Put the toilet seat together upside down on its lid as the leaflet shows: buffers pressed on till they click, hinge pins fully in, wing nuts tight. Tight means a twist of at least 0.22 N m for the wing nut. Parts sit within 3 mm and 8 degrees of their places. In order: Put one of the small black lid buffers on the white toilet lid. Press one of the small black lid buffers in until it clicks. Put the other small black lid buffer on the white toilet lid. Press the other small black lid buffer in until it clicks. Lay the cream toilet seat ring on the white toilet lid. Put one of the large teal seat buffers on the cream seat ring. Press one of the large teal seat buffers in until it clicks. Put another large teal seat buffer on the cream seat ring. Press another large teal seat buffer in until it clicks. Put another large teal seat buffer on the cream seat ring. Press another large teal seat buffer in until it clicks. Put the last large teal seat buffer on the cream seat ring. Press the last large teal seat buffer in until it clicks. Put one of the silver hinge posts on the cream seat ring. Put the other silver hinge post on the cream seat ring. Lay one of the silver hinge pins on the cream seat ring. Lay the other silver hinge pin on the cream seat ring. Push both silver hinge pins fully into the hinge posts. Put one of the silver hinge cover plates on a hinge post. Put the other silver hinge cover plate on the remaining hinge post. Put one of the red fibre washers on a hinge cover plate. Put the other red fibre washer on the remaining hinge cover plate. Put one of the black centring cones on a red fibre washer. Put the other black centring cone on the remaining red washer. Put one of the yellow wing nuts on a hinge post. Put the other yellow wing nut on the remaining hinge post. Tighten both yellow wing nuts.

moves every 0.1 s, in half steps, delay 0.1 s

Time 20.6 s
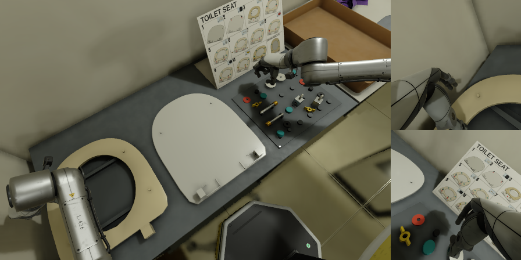C563 R566664393498600502430497571015t516529623i517573624m507547580r489544572e666597343 L377661270500600500598500520087t510501634i526397635m507397635r489457572e462616210

R492498487500450500500
R490498483500436500500
R489498480500432500500e475408561
R491498482497434501500e462398563
R493496488497448501500e455418552
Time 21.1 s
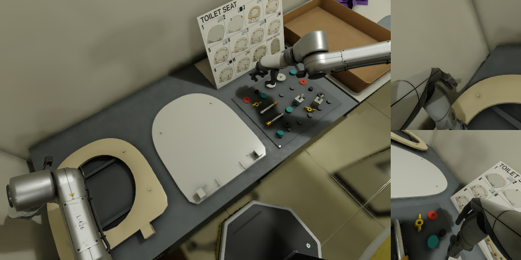C563 R563665389498600502403497525015t516529623i517573624m507547580r489544572e663578355 L377661270500600500598500520087t510501634i526397635m507397635r489457572e462616210

R496496492499464502500e461442536
R500496493500480500500e474468521
hold
hold
hold
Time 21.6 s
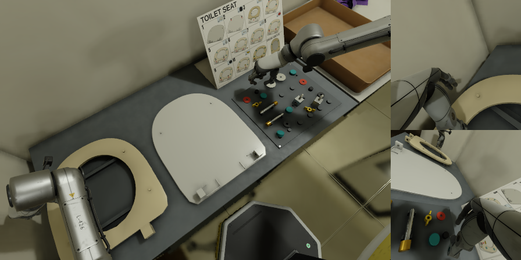C563 R562664388497600501400497503015t516529623i517573624m507547580r489544572e659570360 L377661270500600500598500520087t510501634i526397635m507397635r489457572e462616210

hold
hold
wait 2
R501498496
hold
hold
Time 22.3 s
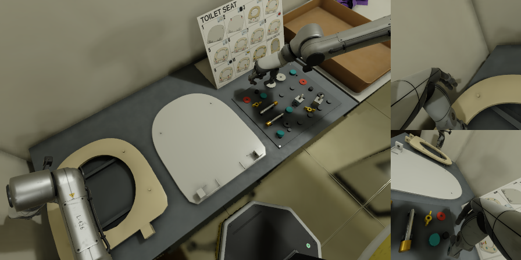C563 R562664388497600501400497503015t516529623i517573624m507547580r489544572e659570360 L377661270500600500598500520087t510501634i526397635m507397635r489457572e462616210

hold
R499520497499494502500
R499542497499488502500
R499548497500488500500
R499546494500490500500
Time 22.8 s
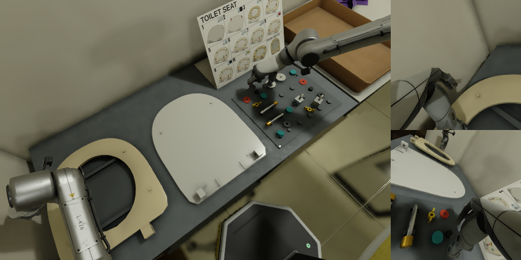C563 R561671387496600500400496497015t516529623i517573624m507547580r489544572e656571360 L377661270500600500598500520087t510501634i526397635m507397635r489457572e462616210

R501536496
R501522498
R501508498
R501504498
Rt500499500
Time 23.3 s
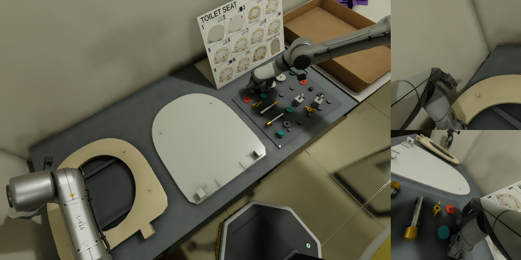C563 R561677387496600500400496494015t516529622i517573624m507547580r489544572e652577360 L377661270500600500598500520087t510501634i526397635m507397635r489457572e462616210

Rt500501500i500498500
Rt501505500i501495500
Rt501504500
Rt501504500i501495500
Rt500504501i500496501
Ri500496501
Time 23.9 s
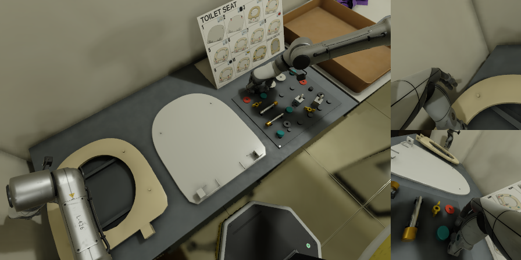C563 R561677387496600500400496494008t517533622i519568623m507547580r489544572e652577360 L377661270500600500598500520087t510501634i526397635m507397635r489457572e462616210

Rt500504501i500496501
Rt500502499i500498499r500500499
Rt500505498i501495497m500500497r500500497
Rt501508496i502491495r500500497
Rt500508497m500500496r500500497
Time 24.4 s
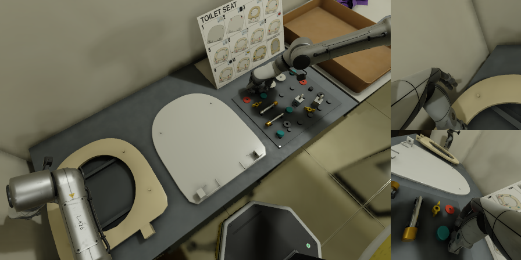C563 R561678387496600500400496494004t517536621i519565623m507547578r489544569e652577360 L377661270500600500598500520087t510501634i526397635m507397635r489457572e462616210

Rt500508498i501492497m500500497r500500497
Rt500508498m500500497r500500497
Rt500508498m500500497r500500497
hold
R502498497t500508498m500500497r500501497
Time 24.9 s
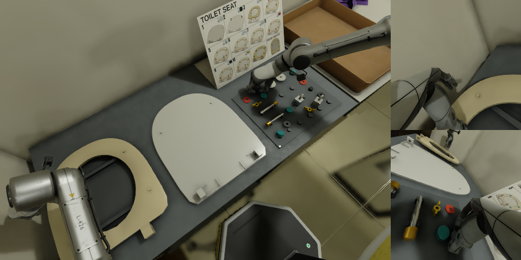C563 R561678387496600500400496494004t517536621i519565622m507547573r489544565e652577360 L377661270500600500598500520087t510501634i526397635m507397635r489457572e462616210

R502478497
R495458497t500508498m500500497r500501497
R462446488t500508498m500501497r500501498
R427448479t500508498e457484517
R398462472t500508497r500502499
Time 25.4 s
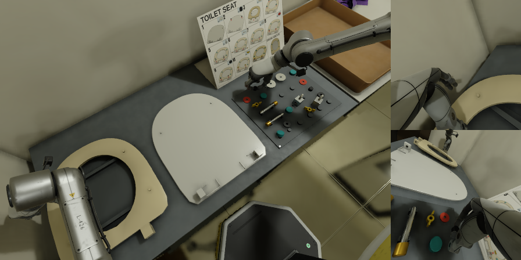C563 R555669386496600500400496494004t517536622i519565623m507548569r489545561e652573361 L377661270500600500598500520087t510501634i526397635m507397635r489457572e462616210

R382476468t500508497
R376488466t500508497
R377496467t500508498
R383510466t500508498
R395522469t500508498
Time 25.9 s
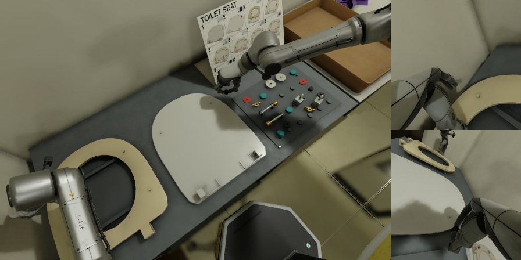C563 R519666377497600499400497494004t517536622i519565623m507548568r489547560e624580362 L376661270500600500598500520087t510501634i526397635m507397635r489457572e462616210

R436534480t500508497e428530482
R475538490t500508497e460522485
R498524496t500508497
Rt500508497
R504500501t500508498
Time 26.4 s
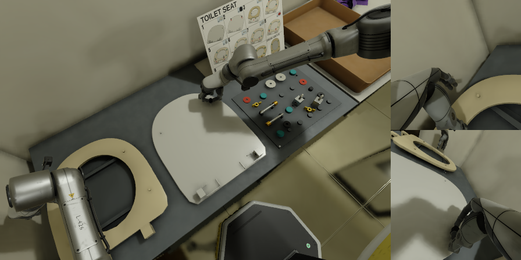C563 R510673374497600499400497494004t517536622i519565623m507548568r489547560e614585359 L377661270500600500598500520087t510501634i526397635m507397635r489457572e462616209

Rt500508498
Rt500508497
Rt500508497
Rt500508497
Rt500508497
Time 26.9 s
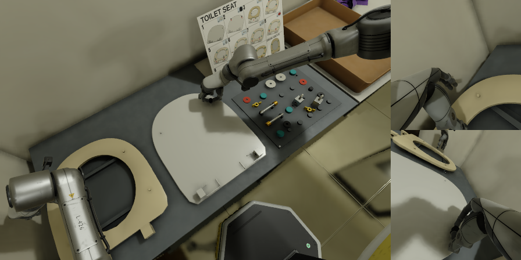C563 R510673374497600500400496494004t517536622i519565623m507548568r489547560e614585359 L376661270500600500598500520087t510501634i526397635m507397635r489457572e462616209

Rt500508497
Rt500508498
Rt500508498
Rt500508497
Rt500508497
R504498501t500508497
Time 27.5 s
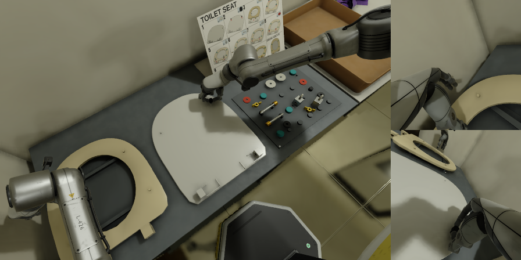C563 R510673374497600500400497494004t517536622i519565623m507548568r489547560e614585359 L376661270500600500598500520087t510501634i526397635m507397635r489457572e462616210

Rt500508497
Rt500508497
Rt500508497
Rt500508498
R503500495t500508498
R505506493499500502500t500508497
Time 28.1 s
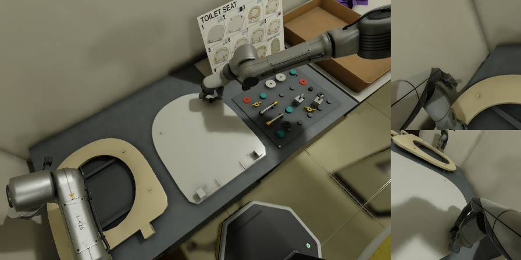C563 R510673374497600500400497494004t517536622i519565623m507548568r489547560e614585359 L376661270500600500598500520087t510501634i526397635m507397635r489457572e462616210

R503510495t500508497
R504510498t500508497
R502506497t499508497
R503502495t499508497
R502500497t499508498
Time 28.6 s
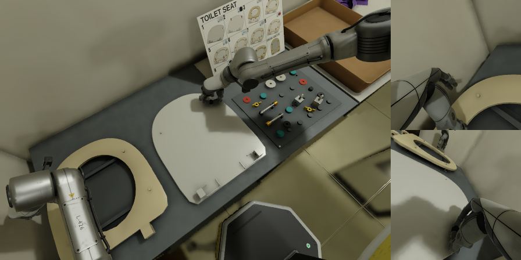C563 R510676374496600499400496494004t517537621i519565623m507548568r489547560e614587358 L376661270500600500598500520087t510501634i526397635m507397635r489457572e462616210

R501500498t499508498
R502500501t499508498
Rt499508497
R504496501t499508497
R506498499t499508497
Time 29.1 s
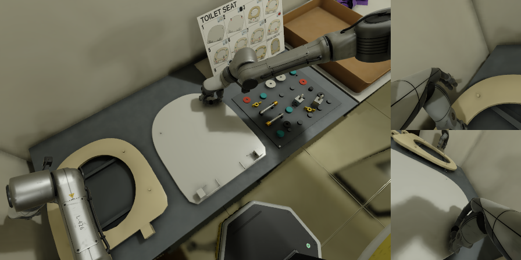C563 R510676374496600499400496494004t517537622i519565623m507548568r489547560e614587358 L376661270500600500598500520087t510501634i526397635m507397635r489457572e462616210

Rt499508497
R504500498t499508498
Rt500504499i501496499
Rt500500499i500499500
Rt500499500i500501500
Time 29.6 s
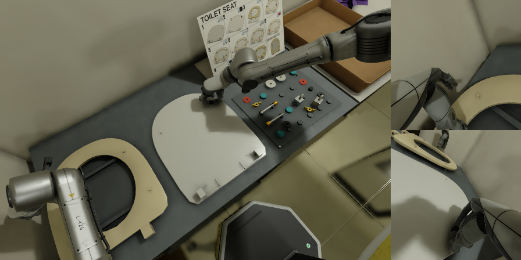C563 R510676374496600499400496494004t517537622i519566623m507548568r489547560e614587358 L376661270500600500598500520087t510501634i526397635m507397635r489457572e462616209

hold
Rt500499500i500500499
Rt500498500i500501500
Rt499496500i499504500
hold
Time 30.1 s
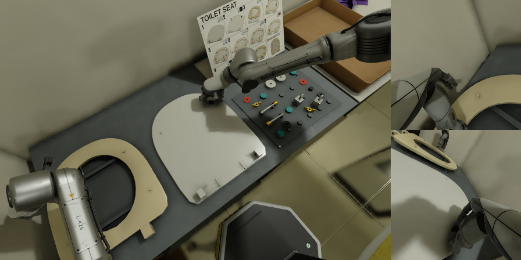C563 R511676374496600499400496494009t517534621i518569623m507548568r489547560e614587358 L376661270500600500598500520087t510501634i526397635m507397635r489457572e462616210

Rm500500501r500499501
Rt500498500m500499506r500498505
Rr500497507
Rm500500507r500498507
Rm500500506r500499505
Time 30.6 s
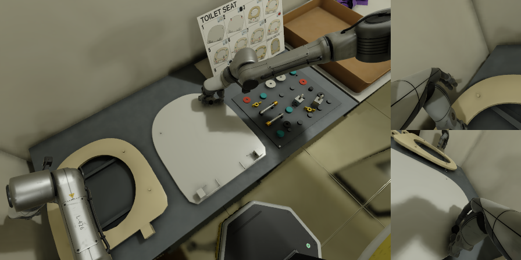C563 R511676374496600499400496494013t516530622i518571623m507547574r489544566e614587358 L376661270500600500598500520087t510501634i526397635m507397635r489457572e462616210

Rt500499501m500500505r500500504
hold
R501488498499500497500r500500501
R501470498502500494500
R492468497502500494500
